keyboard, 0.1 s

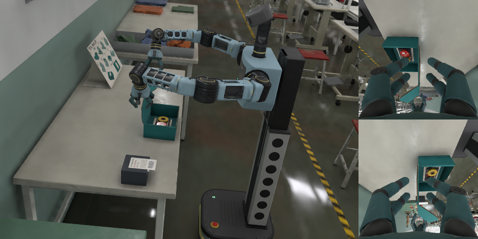R -81 790 1951, -3 88 -47, 100 -1 -8, 34, tips 19 -25 131, 19 25 131, -19 25 131, -19 -25 131. L -110 791 1565, 5 88 47, -100 1 8, 35, tips 19 26 131, 19 -26 131, -19 -25 131, -19 25 131. Base. Camera 1807, 4 48 87, 100 -8 0

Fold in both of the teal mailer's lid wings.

-
